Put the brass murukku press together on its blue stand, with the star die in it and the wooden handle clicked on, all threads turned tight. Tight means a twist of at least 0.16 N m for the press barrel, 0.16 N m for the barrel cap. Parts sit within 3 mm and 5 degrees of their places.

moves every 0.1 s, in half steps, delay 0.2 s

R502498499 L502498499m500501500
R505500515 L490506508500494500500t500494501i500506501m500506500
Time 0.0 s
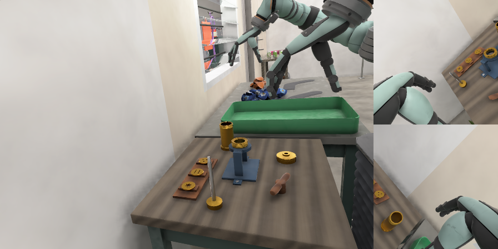C518 R551518467500600500404500530081t513490603i518589604m503590605e628488510 L549523353500600500596500470081t513510603i518411604m503410605e577500274

R507506540 L473522520500484500500t500489501i500511501m500512500
R509514564 L459536535500476500500t500488501i500512501m500512500
R511518581 L447544543501470502500t500488500i500511500m500512500
R511516576 L442550547499466503500t500495500i500503500m500501500
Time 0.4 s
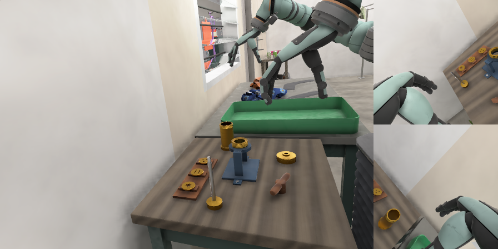C518 R552519473500600500404500530081t513490603i518589604m503590605e631489512 L545526355501600500598499478072t513503605i518419606m503418605e572502277

R511510557 L441550545499466503500t501481499i500512500m500506500
R507504533 L441550543501466502500t500497500i500503500m500504500
L441552543501466504500t500488500i500507500e452534571
R502498499 L441552543501466504500t499505500i500498500e457536574
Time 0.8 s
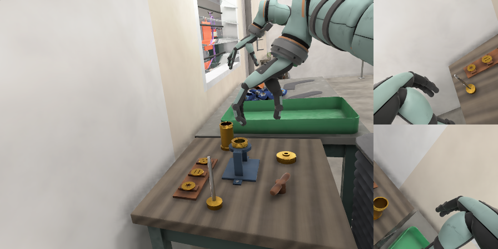C518 R554523488500600500404500530081t513490603i518589604m503590605e640493516 L532538366501600499600499503050t513489605i518429606m504426605e558507291

L439552544501466502500e464532574
L440550546501466502500e469530576
L441550545501466502500e474532579
L441552543501466502500
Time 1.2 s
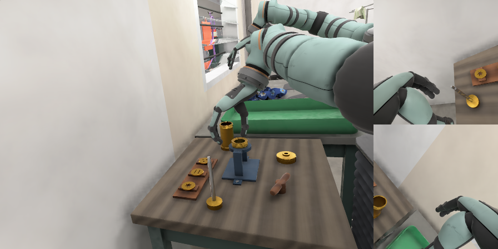C518 R554523488500600500404500530081t513490603i518589604m503590605e641494516 L518549376500600499596500529049t513490605i518430606m504429605e549513306

L441552543501466504500
L439552544501466504500
L439550544501466502500
L441554543501466502500
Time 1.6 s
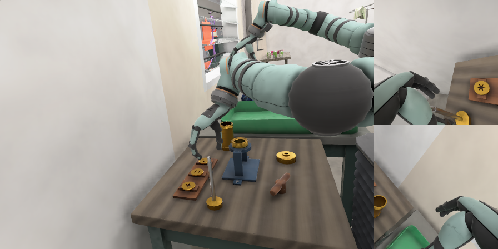C518 R554523488500600500405500530081t513490603i518589604m503590605e641494516 L504561386500600499585501552050t512492605i518429606m504429605e544519323

L445558542501468504500
L458558531501476504500
L478552516501486502500
L492536503501494502500
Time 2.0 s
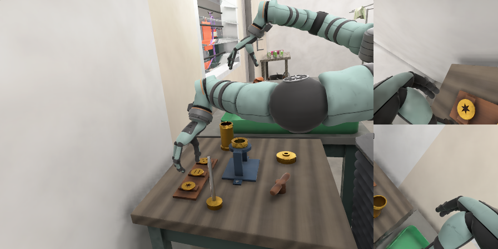C518 R554523489500600500405500530081t513490603i518589604m503590605e641494516 L491574395500600498570501571051t512492605i518429606m504429605e545526345

hold
L503500497
hold
hold
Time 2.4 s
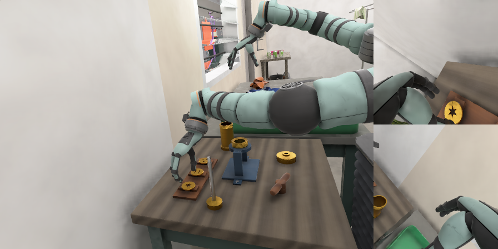C518 R554523488500600500404500530081t513490603i518589604m503590605e641494516 L489581397499600498567502574051t512492605i518429606m504429605e547530352

hold
hold
R503492495 L504494494
hold
hold
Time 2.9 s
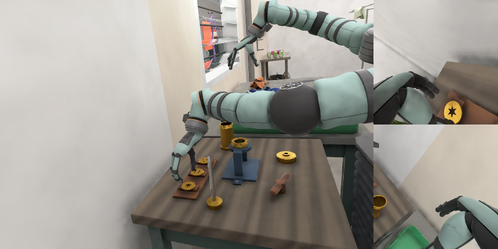C518 R554523488500600500405500530081t513490603i518589604m503590605e641494516 L489581397499600498567502574051t512492605i518429606m504429605e547530352

hold
L504522499
L501544497
L501544497
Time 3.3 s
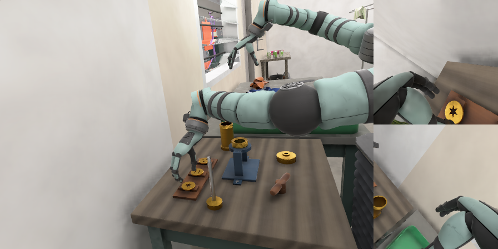C518 R554523488500600500404500530081t513490603i518589604m503590605e641493516 L489581397499600498567502574051t512492605i518429606m504429605e546530351

L501530497503500501500
L503516497
L503504497
R503496497 L503498497500500500500
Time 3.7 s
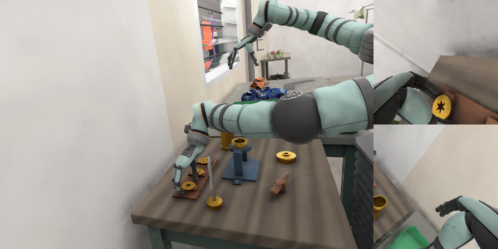C518 R554523488500600500404500530081t513490603i518589604m503590605e641493516 L489590397499600499567501575051t512492605i518429606m504429605e548535353

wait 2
Lt500497500i500501500m500503500
Lt500495500i500504500m500505500
Lm500505500
Lt500495500i500504500m500505500
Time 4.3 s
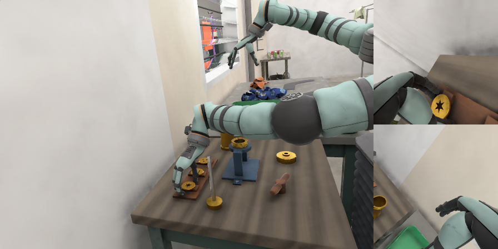C518 R554523488500600500404500530081t513490603i518589604m503590605e641493516 L489591397499600499567501574050t512492605i518429606m504429605e548536353

Lt500496500i500505500m500505500
Lt500496500i500505500m500505500
Lt500496500i500506500m500505500
Lt500501500i500506500m500500499
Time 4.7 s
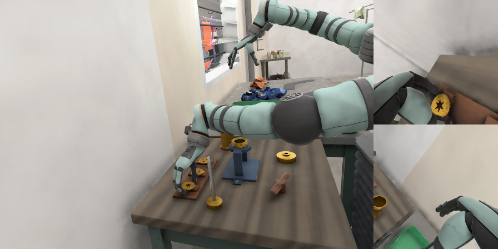C518 R554523488500600500404500530081t513490603i518589604m503590605e641493516 L489591397499600499567501574039t513486605i518434606m504436605e548535353

Lt500498499i500502499m500501499
Lt501493499i500503499m500502499
L504494499t501493499i500501499m500502500
L504486499t500495500
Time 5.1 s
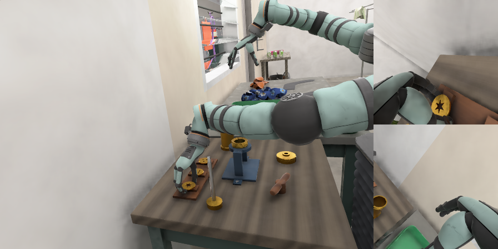C518 R554523488500600500404500530081t513490603i518589604m503590605e641493516 L489591397499600499567501574037t512487605i518439606m504437605e548535353

L503474497i500502500
L503456497
L503440497
L503420497
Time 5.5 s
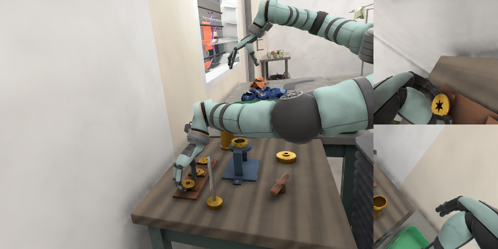C518 R554523488500600500404500530081t513490603i518589604m503590605e641493516 L489588397499600499567501574036t513486605i518438605m504438605e547534352

L506404498
L521404506500508500500
L541414516500518500500
L561444524500526500500t500495499i500503499e494462481
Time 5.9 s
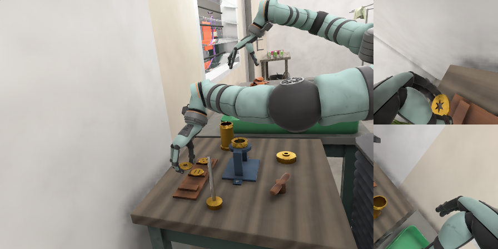C518 R554523488500600500404500530081t513490603i518589604m503590605e641493516 L489572397499600499567502574036t513486605i518438606m504438605e546527350

L574476532499530498500t501493499i500505499m500503499e497468484
L582492536499534498500e499472490
L582498537499534498500e501476496
L582498536499534498500t500494499i499502500
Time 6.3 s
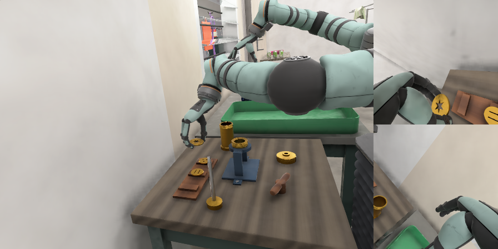C518 R554523488500600500404500530081t513490603i518589604m503590605e641493516 L501560402498600499579502561035t513485605i518438605m504438605e544518346

L582500537499536498500i500503500m500502500
L582504537501536497500t500498500i500502500m500502500
L579508534501532497500t499501501i500501501m500500501
L557520525499524498500t500498501i500504501m500504501
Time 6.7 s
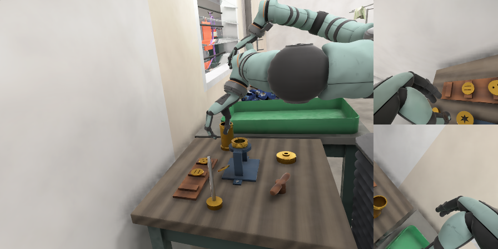C518 R554523488500600500404500530081t513490603i518589604m503590605e641493516 L519560411498600499592502538026t513480604i518442605m503440604e544514345

L532530512499514498500t500497500i500504500
L514520504t500495500i500507500m500505500
Lt500495500i500507500m500506500
L503498497m500506500
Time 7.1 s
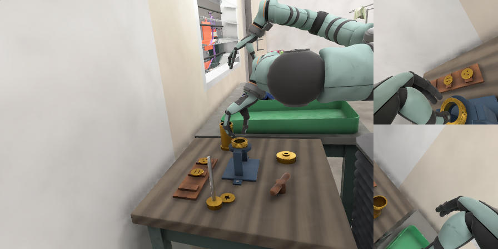C518 R554523488500600500404500530081t513490603i518589604m503590605e641493516 L531564417499600499598502520022t513478604i518445606m504443606e545516348

Lt500496500i500507500m500505500
Lt500496500i500507500m500506500
Lt500496500i500506499m500506500
Lt500496500m500506500
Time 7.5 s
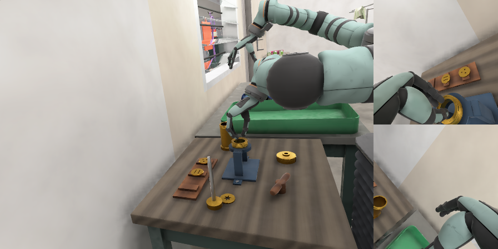C518 R554523488500600500404500530081t513490603i518589604m503590605e641493516 L532565417499600499598501520010t513474604i518452606m504450606e545517348

Lt500496500m500505500
Lt499499501i500495502m500504499
Lt499510502i500481504m501509491
Lt500525502i500466503m501512475
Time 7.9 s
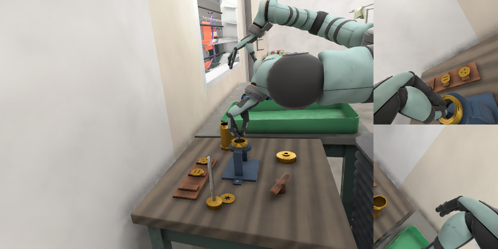C518 R554523488500600500404500530081t513490603i518589604m503590605e641493516 L531565417499600499598501520000t513470605i518460605m504456606e545517348

Lt501533500i497458499m501507464
Lt501529498i498468497m500500469
Lt500522496i496479496m501496482
Li497490497
